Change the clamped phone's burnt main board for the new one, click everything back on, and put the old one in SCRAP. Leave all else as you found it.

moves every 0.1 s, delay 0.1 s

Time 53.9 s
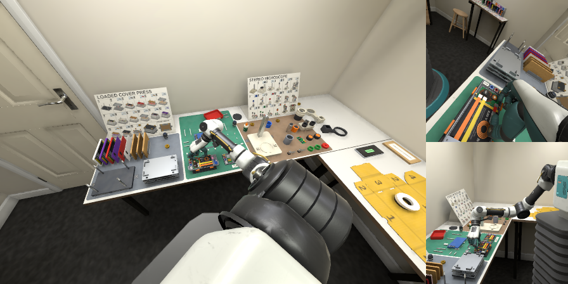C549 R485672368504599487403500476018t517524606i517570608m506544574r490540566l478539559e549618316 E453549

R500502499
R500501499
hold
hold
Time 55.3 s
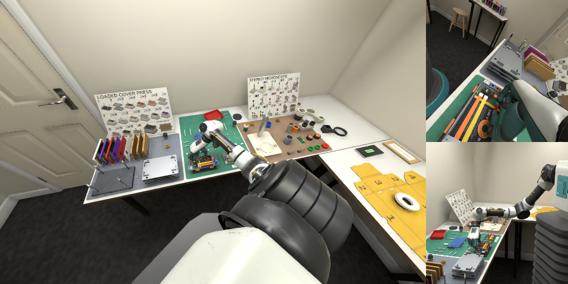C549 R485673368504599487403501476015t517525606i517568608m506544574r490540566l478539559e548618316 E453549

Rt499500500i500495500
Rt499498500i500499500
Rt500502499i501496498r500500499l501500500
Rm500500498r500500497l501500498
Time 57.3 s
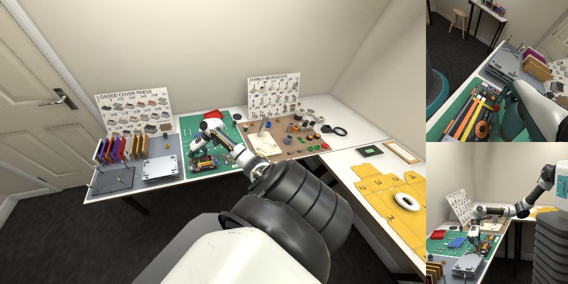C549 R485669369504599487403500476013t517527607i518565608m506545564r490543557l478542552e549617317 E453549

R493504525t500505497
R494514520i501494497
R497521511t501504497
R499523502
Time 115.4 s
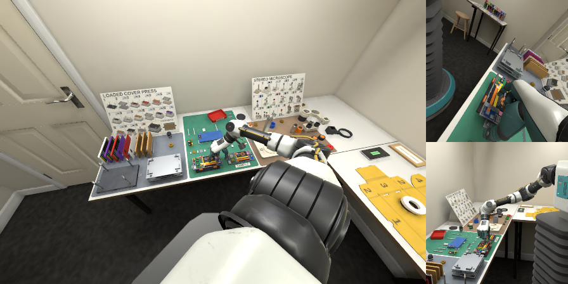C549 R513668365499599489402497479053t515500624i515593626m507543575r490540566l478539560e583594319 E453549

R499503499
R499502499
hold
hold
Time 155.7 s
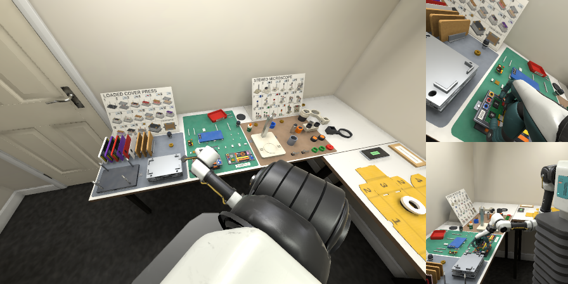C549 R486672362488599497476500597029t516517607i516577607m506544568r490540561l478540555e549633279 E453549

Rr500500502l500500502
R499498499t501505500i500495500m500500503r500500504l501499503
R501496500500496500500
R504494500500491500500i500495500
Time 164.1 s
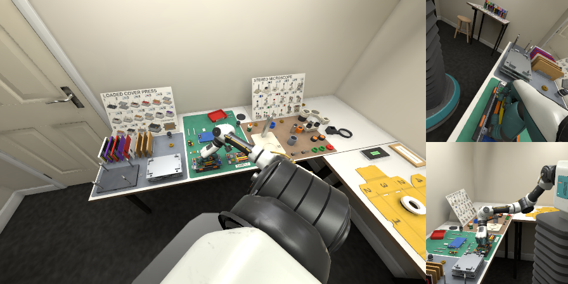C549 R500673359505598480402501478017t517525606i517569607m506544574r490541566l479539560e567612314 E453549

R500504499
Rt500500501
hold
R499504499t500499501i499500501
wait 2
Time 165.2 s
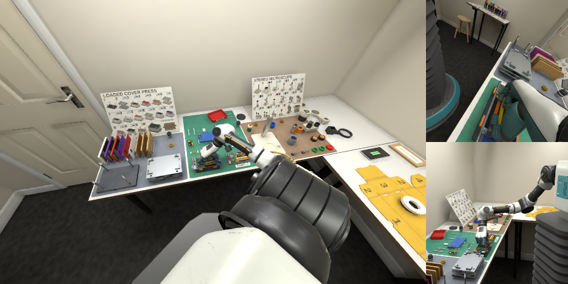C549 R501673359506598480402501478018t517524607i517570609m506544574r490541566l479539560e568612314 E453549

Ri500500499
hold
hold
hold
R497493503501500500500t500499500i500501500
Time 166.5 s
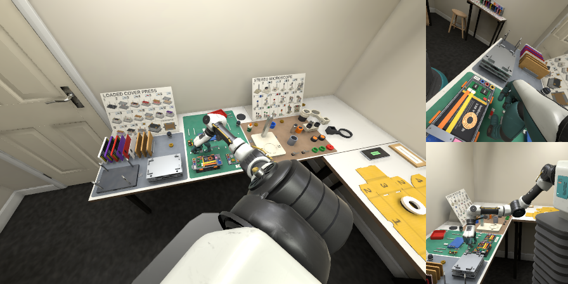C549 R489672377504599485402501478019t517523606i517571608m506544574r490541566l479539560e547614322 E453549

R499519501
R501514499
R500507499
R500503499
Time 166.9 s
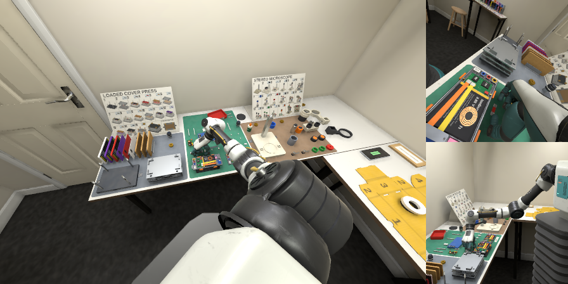C549 R489680378504599486402501478019t517523606i517571608m506544574r490541566l479539560e540614322 E453549

hold
hold
hold
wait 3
R501497498
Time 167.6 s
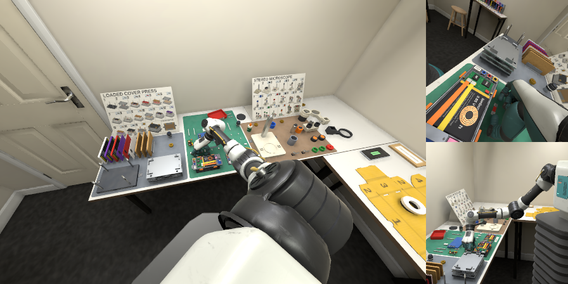C549 R489680379504599486402501478019t517523606i517571608m506544574r490541566l479539560e539615322 E453549

hold
hold
hold
R500500498
R500502498
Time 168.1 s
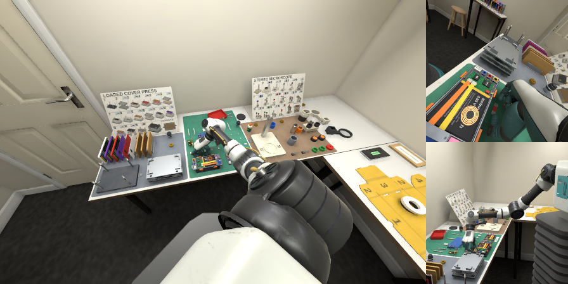C549 R489680378504599486402501478019t517523606i517571608m506544574r490541566l479539560e540615322 E453549

R500504498
R500503499
R500502499
R500501499501500500500
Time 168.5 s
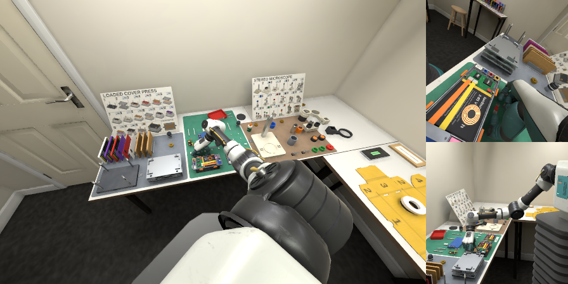C549 R489682378504599486402501478019t517523606i517571608m506544574r490541566l479539560e539615322 E453549

R500500498
hold
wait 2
Rt500505500i500495500
hold
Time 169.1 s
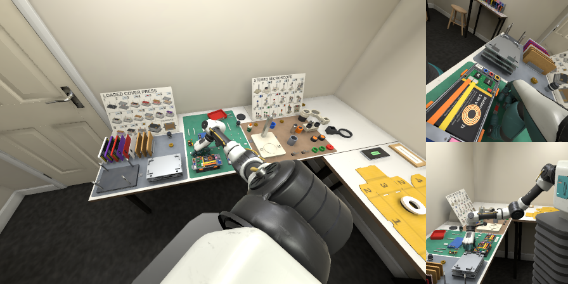C549 R489682378504599487402501478019t517523606i517570607m506544574r490541566l479539560e539615322 E453549

hold
Ri500495500
Rt500499500i500500501
Ri500498499m500500499r500500499l500500499
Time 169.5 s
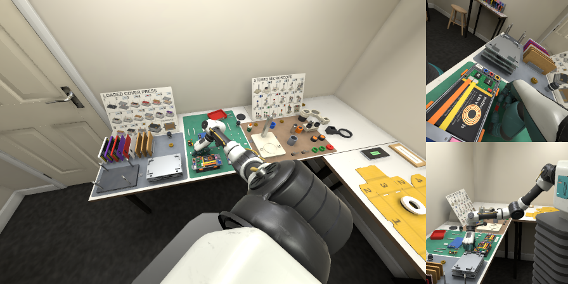C549 R489682378504599487402501478013t517527606i517566608m506544574r490541566l479539560e539615322 E453549

Rt500502499i501497499m500500497r500500497l500500497
Rt500503499i501495499
R500498499m500500497r500500497l501500497
R500495499t500503499m500500497r500500497
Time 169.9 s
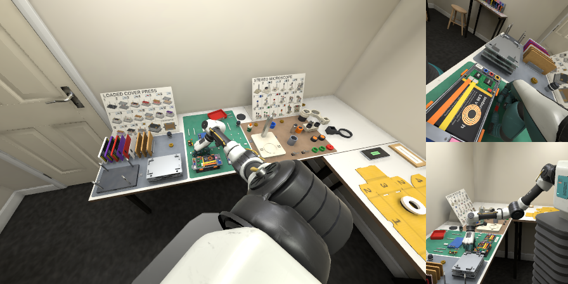C549 R489682378504599487402501478013t517527606i518566608m506544572r490541564l479539557e539615322 E453549

R500493499m500500497l501501498
R500492499m500500497r500500497l500500498
R500492498
R500492498m500500497r500501497l500501498
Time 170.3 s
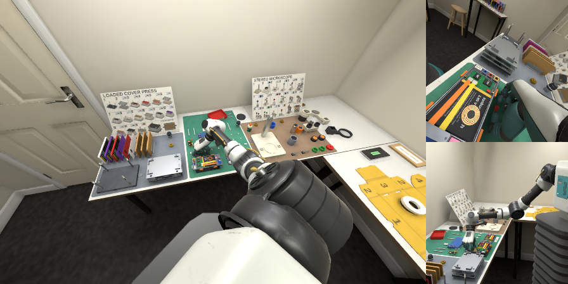C549 R489681378504599487402501478013t517527607i518565608m506544568r490540561l479540555e540615322 E453549

hold
R499496499
hold
hold
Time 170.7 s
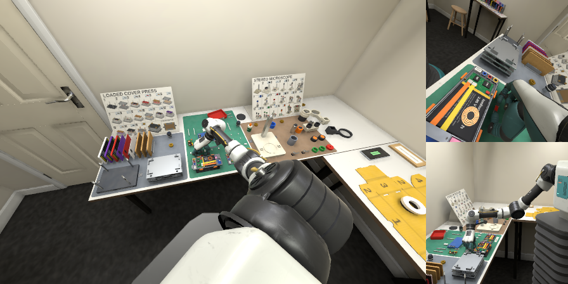C549 R489679378504599487402501478013t518527607i518565608m506544565r490541558l479541553e541615322 E453549

hold
R500491499
R500483498
R501473495
R503470490
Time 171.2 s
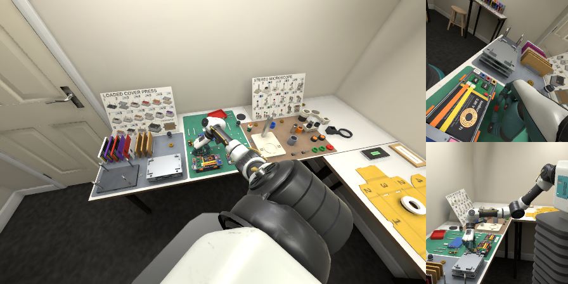C549 R489676378504599487402501478013t518527607i518565608m506544565r490541558l479541553e543615322 E453549

R504477481500498500500
R505489475
R504500478499498500500
R502506487
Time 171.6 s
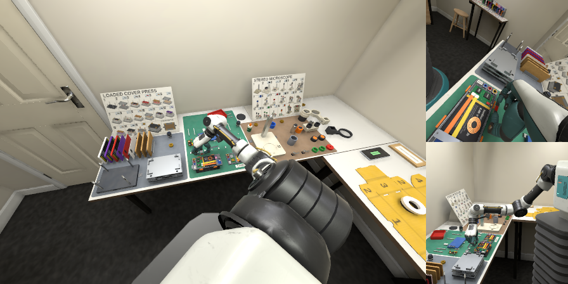C549 R490668371504599487403501476013t518527607i518565608m506544565r490541558l479541553e554615318 E453549

R500507494
R500506497
R500502499
hold
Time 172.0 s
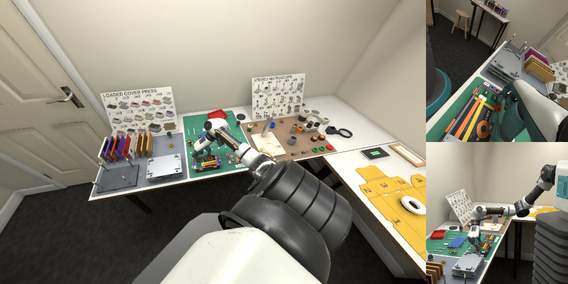C549 R491671369504599486403501476013t518527607i518565608m506544565r490541558l479541553e554616317 E453549

hold
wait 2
R499500499
R499502499
R500503499
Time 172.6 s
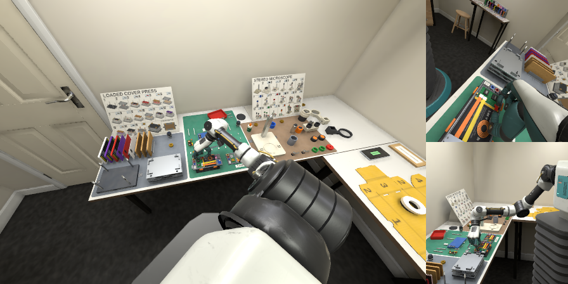C549 R491672369504599486403501476013t518527607i518565608m506544565r490541558l479541553e554616317 E453549

R500502500
R500501499
hold
hold
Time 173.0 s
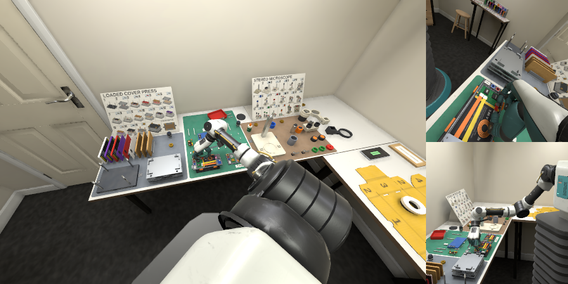C549 R491673369504599487403501476013t518527607i518565608m506544565r490541558l479541553e553616317 E453549

R500499499
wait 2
Rt500501499i500497499
Rt499500500i500499500
Rt500498500i500502500
Rt500495500i500505500
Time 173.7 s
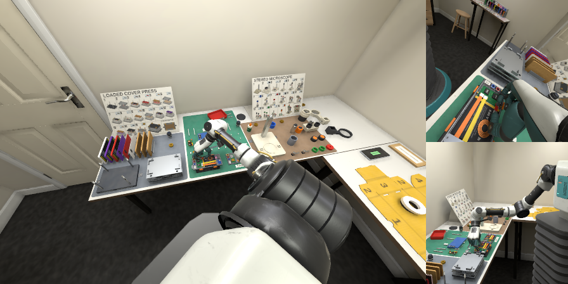C549 R491673369504599486403501476013t518527607i518565608m506544565r490541558l479541553e553616317 E453549

Rt500496500i500506500m500500501r500500501l500500501
Ri499504500m500500505r500498503l500499502
R499498499501499500500t499500499i499501499m500500506r500498503
Rm500500506r500498503l501498503
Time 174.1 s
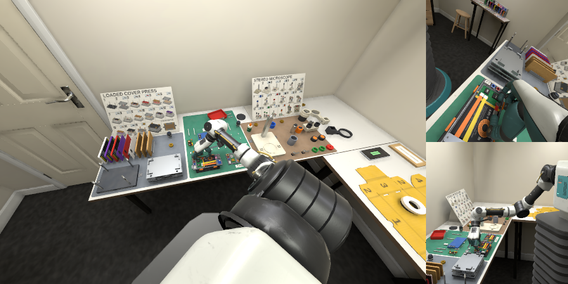C549 R491673369504599487403501476020t517522607i517571608m506544569r490540560l479540554e553616317 E453549

R500497499t500501500m500500504r500500502l501498503
R500495499r500500502
R500494499r500500502l500500502
R500493499m500500501r500500502
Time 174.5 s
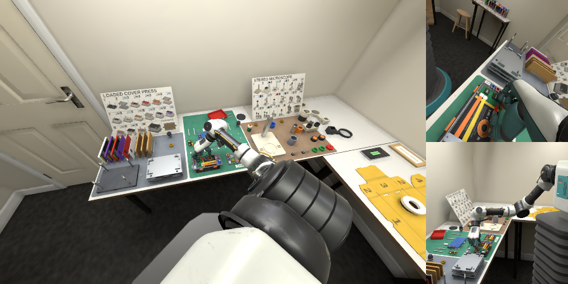C549 R491672369504599487403501475019t517523607i517571608m506544574r490539563l479538557e553616317 E453549

R500494499
Rr500501501l500501501
Rr500501501
Rl500501501
hold
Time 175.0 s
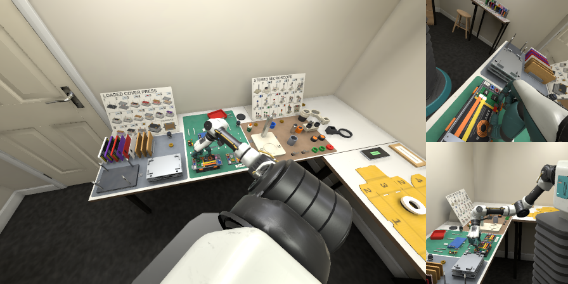C549 R491671369504599487403501475018t517524607i517571608m506544574r490540565l479539559e554615317 E453549

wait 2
R499498499499501500500t500505500i500495500
R499498500498501499500
R499497500497501499500i500495500
R499497500497501499500i500495500
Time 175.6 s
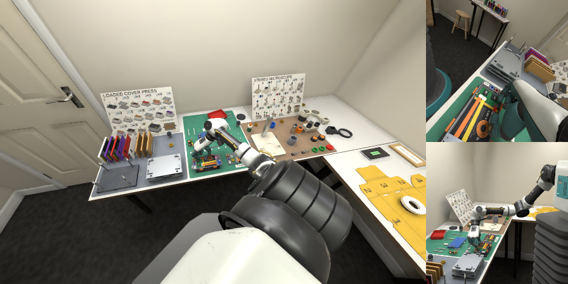C549 R491671369505599486403501476013t517527607i517567608m506543574r490540566l479539559e553615318 E453549

R500498500497501500500t500501500i500495500
R499498500498501500500t500502500
R500498500498501500500t500503500i500498500
R500498500498501499500t500500499
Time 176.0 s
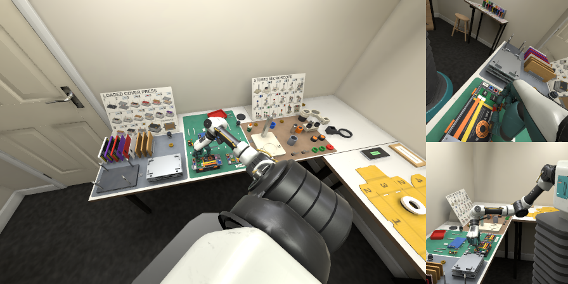C549 R491670369505598482403500477008t517530607i518562608m506543574r490540566l479539559e552615319 E453549

Rt501505497i501493497m500500499r500500499l500500499
Rt500502500i500499500m499500500r500500501l500500501
Rt501505499i501496498m500500499r500500499l500500499
Rt500499501i500503501m500500501r500500501l500500501
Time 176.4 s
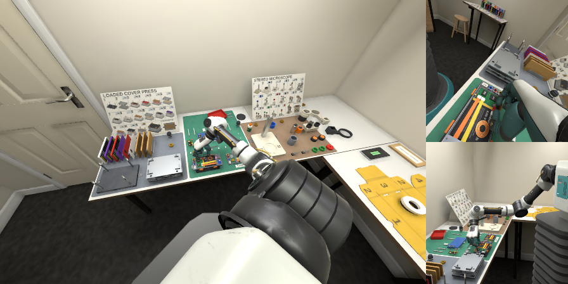C549 R491670369505598480402501478002t518533605i519558607m506543574r490540565l478539559e551615319 E453549

Rt500499501
Ri499503501
hold
hold
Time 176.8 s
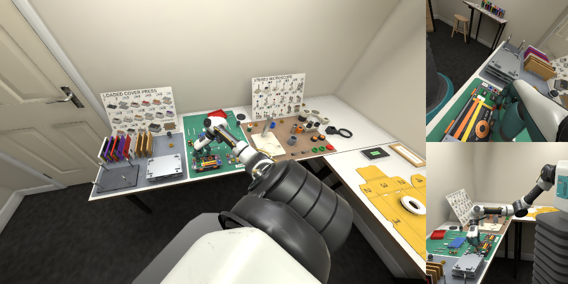C549 R491670369505598480402501478004t518533607i518561607m506543575r490540566l478539560e551615319 E453549

R500500498
R500502497
R500503496
R500503496
hold
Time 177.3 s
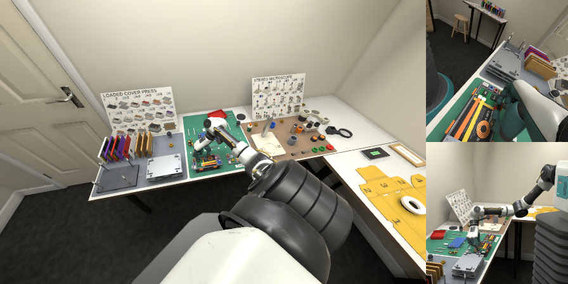C549 R491671369505598480402501478004t518533607i518561607m506543575r490540566l478539560e551615319 E453549

hold
hold
R500500499
R500502499
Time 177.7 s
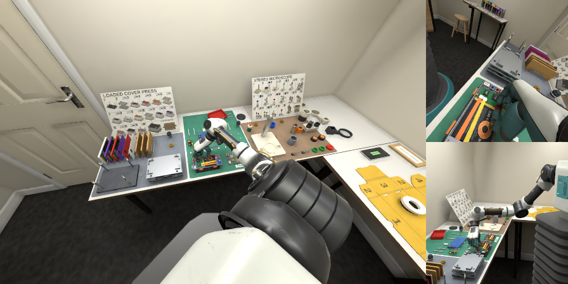C549 R491672368505598480402501478004t518533607i518561607m506543575r490540566l478539560e551616318 E453549

R500503499
R500504499
R500505498
R500506498
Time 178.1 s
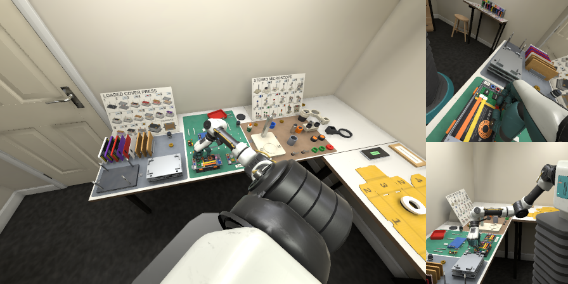C549 R491673369505598480403501478004t518533606i518561607m506543575r490540566l478539560e550616319 E453549

Rt499499501i500501501
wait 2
R499500498t499499502
R499496498i499501502
R500491498i499501502
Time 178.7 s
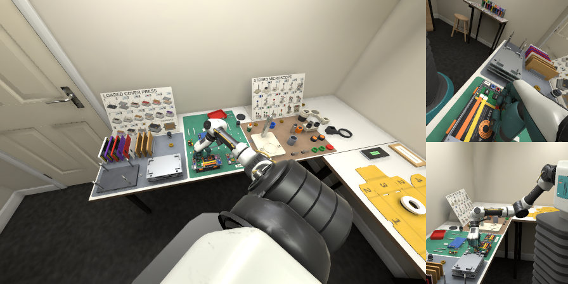C549 R491673369505598480402501478004t518533606i518561607m506543575r490540566l478539560e550616319 E453549

R500489499
R500490499i500499500
Rt500500499i500499499
hold
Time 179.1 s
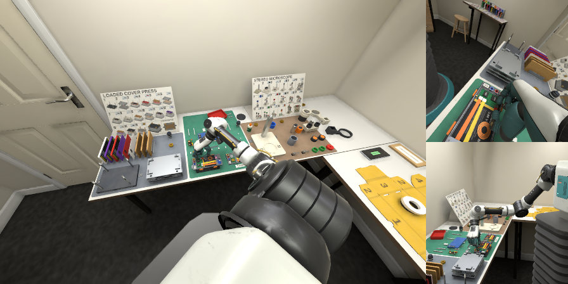C549 R491670368505598480402501478005t517532607i518562609m506543575r490540566l478539560e552615319 E453549

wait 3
R498494501500504500500t500496500i499504500
R497491503501509500500
R495492506501518500500
R493496508502525500500
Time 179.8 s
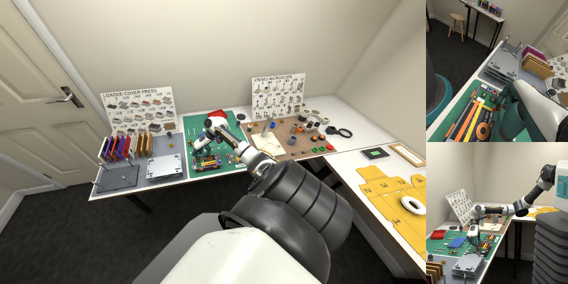C549 R490669369504598480401501483009t517530606i518564608m506543575r490540566l478539560e554615319 E453549

R491498511502531500500
R490498512502533500500
R489498512502534501500
R489499512503535501500
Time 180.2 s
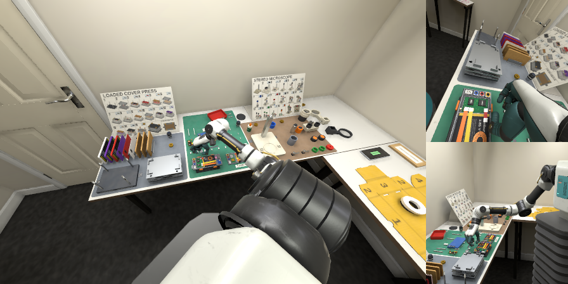C549 R487668374497598482403501522011t517529606i517565608m506543575r490540566l478539560e559616315 E453549

R489499511503535500500
R489499511502534500500
R488498512502534500500
R488499512502535499500
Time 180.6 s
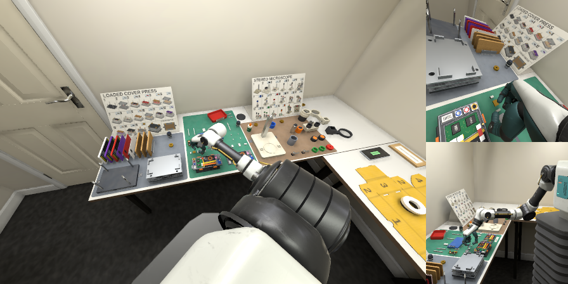C549 R482668379489599488424499564011t517529606i517565608m506543575r490540566l478539560e556622307 E453549

R488500512502535499500
R489502511502533499500
R491511509502527499500
R494520506502520499500
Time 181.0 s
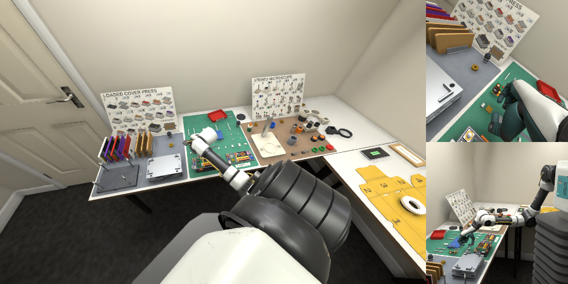C549 R478668385485599496461498592011t517529606i517565608m506543575r490540566l478539560e543628300 E453549

R496525503
R499523500501504500500
R500516499
R500509499
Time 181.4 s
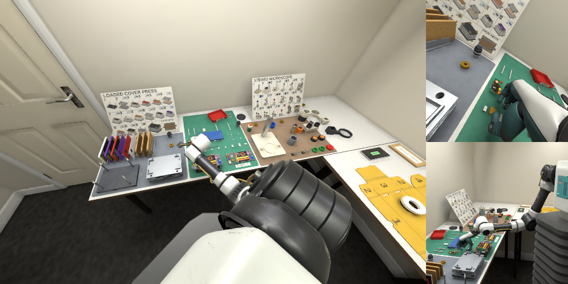C549 R477677387486599500478497598011t517529606i517565608m506543575r490540566l478539560e535630296 E453549

R499503499
R499500499
hold
hold
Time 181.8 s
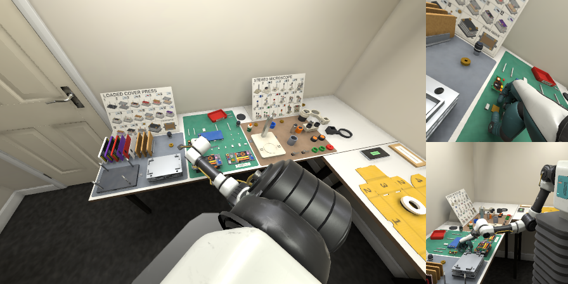C549 R476680387485599501478496598011t517529606i517565608m506543575r490540566l478539560e534630296 E453549

hold
R500501499500499500500
R500503499
R500504499500499500500
R499503500500499500500
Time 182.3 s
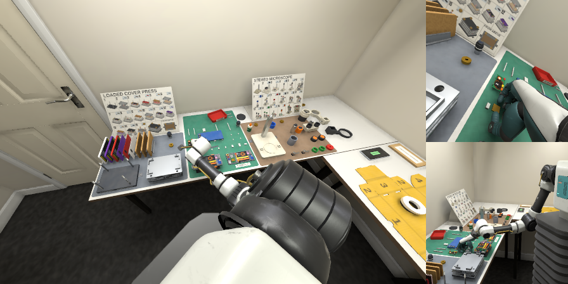C549 R477681387485599500478496597011t517529606i517565608m506543575r490540566l478539560e534630296 E453549

R499502500
R499501499500499499500
hold
hold
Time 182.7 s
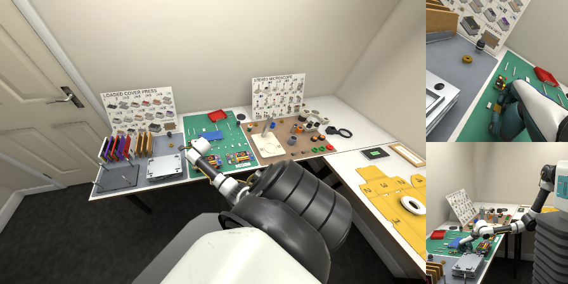C549 R476682387486599500476497597011t517529606i517565608m506543575r490540566l478539560e534630296 E453549

hold
hold
Rt500499501
R500500499
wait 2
Rt501504501i501495500
Rt500504501
Rt500504500i501494499
Rt500503500i501494500
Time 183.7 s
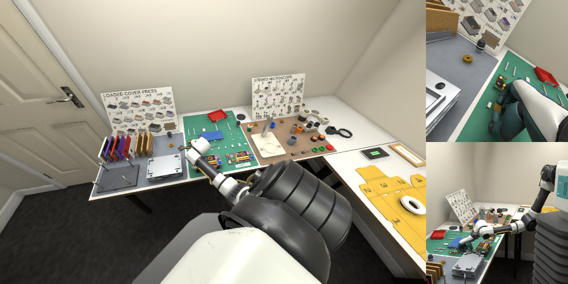C549 R476682387486599500476497597006t518531606i518562608m506543575r490540566l478539560e534630296 E453549

Rt499500500i500499500
Rt500500499i500498498m500500498r500500499l501500499
R500499499m500500497r500500497l501500497
R500497499t500502499i500497499m500500497
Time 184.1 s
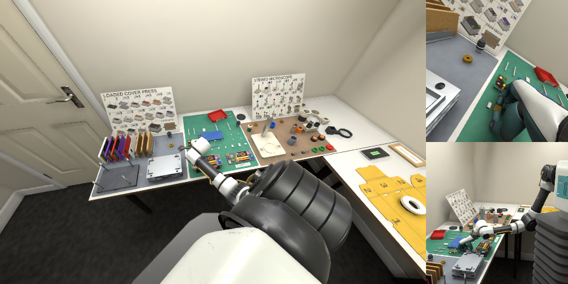C549 R476682387486599500476497597005t517532606i518559608m506543573r490540566l479539559e534630296 E453549

R500494499m500500497r500500497l500500497
R499492499
R499491499m500500497r499501498l500501498
R500492499
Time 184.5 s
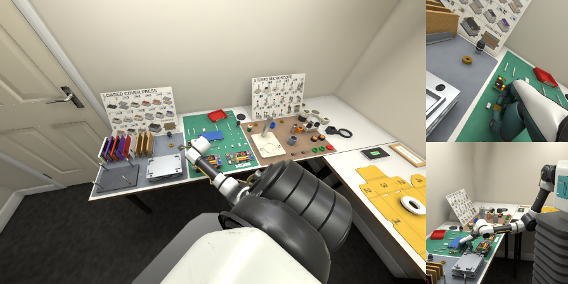C549 R476681387486599500476497597004t518532606i518560608m506543570r491540562l479539556e534630296 E453549

R500494500
hold
hold
hold
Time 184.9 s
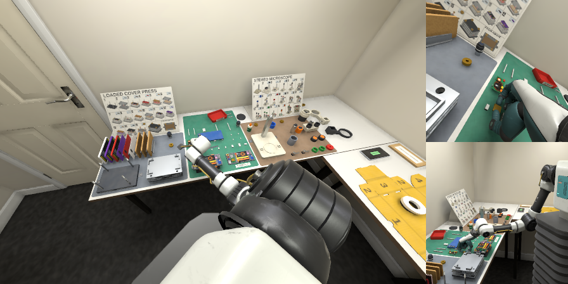C549 R476679387486599500476497597004t518532606i518560608m506543568r490541561l479540555e534630296 E453549

R500489499
R500479497
R504471487500500501500
R508471475500500502500
R513480461499500503500
